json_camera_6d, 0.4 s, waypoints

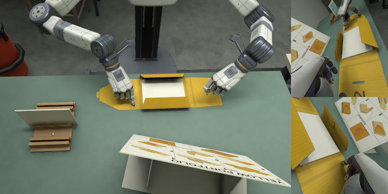R -84 -15 960, -4 51 86, 58 71 -40, 76, tips 15 -15 121, 15 108 123, 6 44 74, -10 40 67, -21 39 60. L 277 -30 927, -7 52 85, 88 -37 30, 31, tips 16 -16 107, 16 -79 108, 6 -44 74, -10 -40 66, -21 -39 60. Camera 832, 3 -51 -86
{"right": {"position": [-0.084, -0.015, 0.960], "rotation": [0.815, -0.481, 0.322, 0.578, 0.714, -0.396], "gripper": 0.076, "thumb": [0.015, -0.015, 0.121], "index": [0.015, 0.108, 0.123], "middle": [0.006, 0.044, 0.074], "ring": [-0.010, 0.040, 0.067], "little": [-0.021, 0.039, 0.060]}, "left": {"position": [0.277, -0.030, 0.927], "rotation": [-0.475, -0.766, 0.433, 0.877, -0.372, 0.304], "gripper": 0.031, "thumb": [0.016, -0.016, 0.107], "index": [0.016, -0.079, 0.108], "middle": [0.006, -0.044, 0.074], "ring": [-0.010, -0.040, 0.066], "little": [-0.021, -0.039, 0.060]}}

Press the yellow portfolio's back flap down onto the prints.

{"right": {"position": [-0.087, -0.005, 0.978], "rotation": [0.821, -0.476, 0.314, 0.570, 0.715, -0.406], "gripper": 0.061, "thumb": [0.019, -0.008, 0.123], "index": [0.015, 0.106, 0.123], "middle": [0.006, 0.044, 0.074], "ring": [-0.010, 0.040, 0.067], "little": [-0.021, 0.039, 0.060]}, "left": {"position": [0.183, -0.023, 0.887], "rotation": [-0.621, -0.690, 0.373, 0.783, -0.528, 0.327], "gripper": 0.036, "thumb": [0.015, -0.012, 0.113], "index": [0.015, -0.083, 0.114], "middle": [0.006, -0.043, 0.075], "ring": [-0.010, -0.040, 0.066], "little": [-0.021, -0.039, 0.060]}}
